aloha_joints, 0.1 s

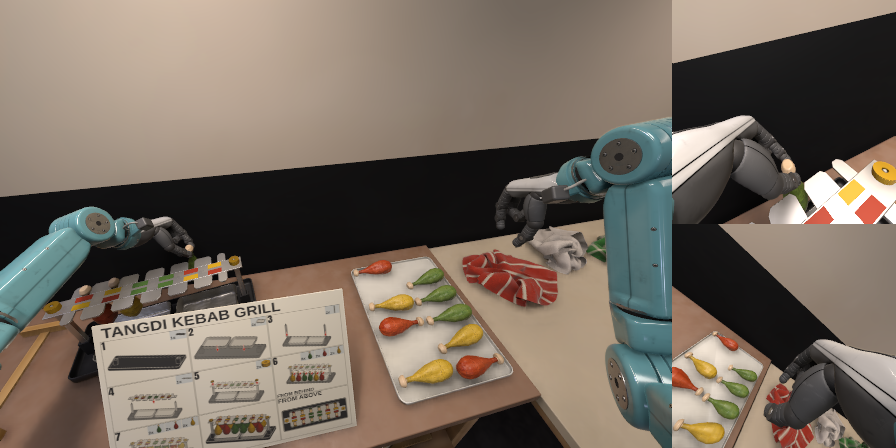R joints 44 34 4 111 37 -113 9, 491 -373 333, 0 0 -100, 100 0 0, 21, tips 15 22 124, 15 72 125, 6 43 74. L joints 62 34 -41 49 72 -51 12, 677 313 187, 8 -47 -88, -99 -13 -2, 7, tips 15 -31 124, 15 -62 126, 7 -44 64. Torso joints 391. Base. Head -6 36. Camera 129 -9 643, 80 -8 -59, -10 -99 0
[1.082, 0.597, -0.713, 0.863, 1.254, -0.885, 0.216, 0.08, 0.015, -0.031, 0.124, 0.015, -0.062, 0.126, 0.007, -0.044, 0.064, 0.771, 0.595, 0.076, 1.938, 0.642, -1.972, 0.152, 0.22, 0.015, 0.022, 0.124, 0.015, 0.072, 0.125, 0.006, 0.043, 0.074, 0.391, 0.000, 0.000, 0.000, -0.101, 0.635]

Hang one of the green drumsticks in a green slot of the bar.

[1.079, 0.681, -0.700, 0.810, 1.385, -0.908, 0.066, 0.00, 0.016, -0.039, 0.122, 0.017, -0.054, 0.124, 0.007, -0.044, 0.063, 0.771, 0.595, 0.075, 1.938, 0.641, -1.972, 0.152, 0.22, 0.015, 0.022, 0.124, 0.015, 0.072, 0.125, 0.006, 0.043, 0.075, 0.391, 0.000, 0.000, 0.000, -0.101, 0.635]
